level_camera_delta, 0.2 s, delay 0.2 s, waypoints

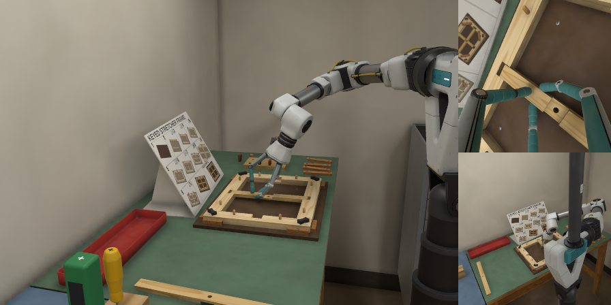R 81 523 1330, -45 88 11, 84 47 -27, 22, tips 0 -13 197, 18 6 198, -20 8 199. Base. Camera 556, -1 27 96, 100 2 0

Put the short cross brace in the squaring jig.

R497500501499500500523t500483503i508510502m494508501 B500500500
